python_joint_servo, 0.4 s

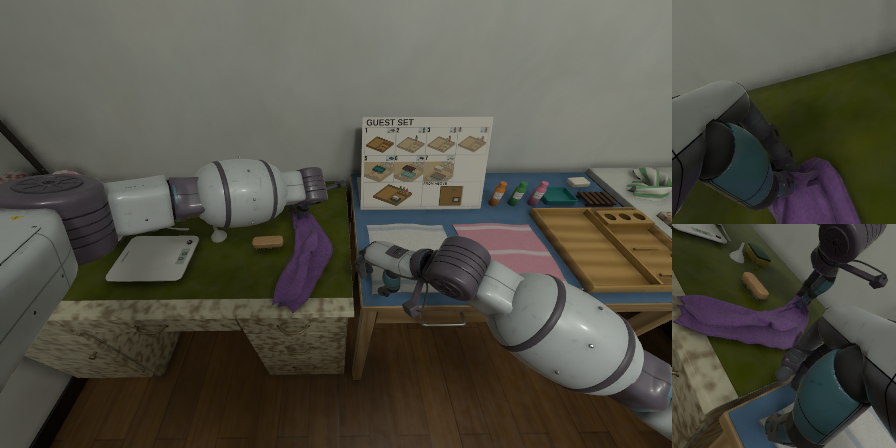R joints 48 49 -42 130 36 -60 22, 577 -95 823, 12 10 -99, 78 61 15, 40, tips 21 28 153, 30 88 154, 6 88 155. L joints 102 28 -99 83 34 -79 104, 874 125 776, 9 6 -99, -82 -56 -11, 0, tips 18 -47 153, 30 -62 155, 5 -63 155. Torso joints 440. Base. Head 0 46. Camera 216 0 1397, 70 0 -72, 0 -100 0
right.servo_j([0.842, 0.852, -0.733, 2.262, 0.635, -1.054, 0.378])
right.gripper.move(0.040)
right.move_thumb(0.021, 0.028, 0.153)
right.move_index(0.030, 0.088, 0.154)
right.move_middle(0.006, 0.088, 0.155)
left.servo_j([1.774, 0.485, -1.720, 1.449, 0.587, -1.380, 1.812])
left.gripper.move(0.000)
left.move_thumb(0.018, -0.047, 0.153)
left.move_index(0.030, -0.062, 0.155)
left.move_middle(0.005, -0.063, 0.155)
torso.move(0.440)
base.move(0.000, 0.000, 0.000)
head.move(-0.002, 0.800)

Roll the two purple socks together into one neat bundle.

right.servo_j([0.842, 0.852, -0.733, 2.262, 0.635, -1.053, 0.377])
right.gripper.move(0.044)
right.move_thumb(0.021, 0.024, 0.153)
right.move_index(0.030, 0.091, 0.154)
right.move_middle(0.006, 0.092, 0.155)
left.servo_j([1.767, 0.477, -1.725, 1.438, 0.567, -1.380, 1.821])
left.move_thumb(0.026, -0.080, 0.139)
left.move_index(0.028, -0.039, 0.144)
left.move_middle(0.006, -0.051, 0.148)
